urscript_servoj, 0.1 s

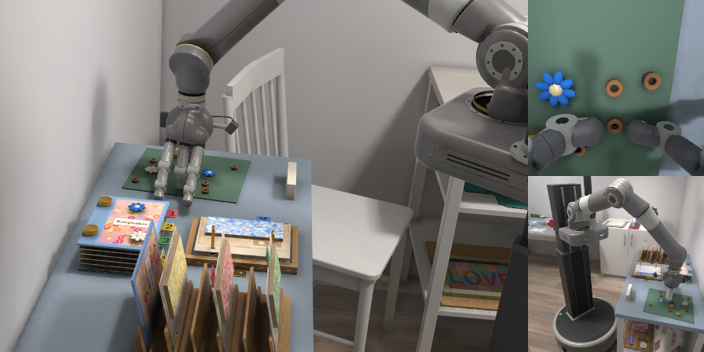R joints 2 65 27 81 -43 50 -97, 658 188 9, -4 6 -100, -47 88 7, 21, tips 0 -23 158, 30 125 157, 0 21 160, -30 124 157. Torso joints 830. Base. Camera -428 1441 866, 51 -73 -45, -79 -60 7
servoj([0.0286, 1.1268, 0.4642, 1.4126, -0.7571, 0.8688, -1.6859])
rq_move(220)
set_thumb([0.000, -0.023, 0.158])
set_index([0.030, 0.125, 0.157])
set_middle([0.000, 0.021, 0.160])
set_ring([-0.030, 0.124, 0.157])
set_torso([0.830])
set_base([0.000, 0.000, 0.0000])

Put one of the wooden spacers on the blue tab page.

rq_move(233)
set_thumb([0.000, -0.019, 0.158])
set_middle([0.000, 0.016, 0.160])
set_ring([-0.030, 0.124, 0.156])
set_base([0.000, 0.000, 0.0003])
